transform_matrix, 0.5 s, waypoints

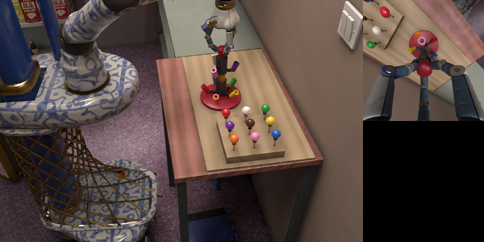R 523 0 219, 0 1 -100, -27 96 1, 25, tips 0 -20 145, 21 12 145, -14 11 145. Base. Camera 390 -1074 916, -1 73 -69, 100 -2 -4
matrix: -0.963 -0.271 0.004 0.523 -0.271 0.963 0.009 0.000 -0.006 0.008 -1.000 0.219; gripper: 0.025; thumb: 0.000 -0.020 0.145; index: 0.021 0.012 0.145; middle: -0.014 0.011 0.145
base: 0.000 0.000 0.000

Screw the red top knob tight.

matrix: -0.964 -0.267 -0.001 0.520 -0.267 0.964 0.006 -0.002 0.000 0.006 -1.000 0.219; gripper: 0.030; thumb: 0.000 -0.023 0.145; index: 0.023 0.014 0.146; middle: -0.017 0.012 0.145
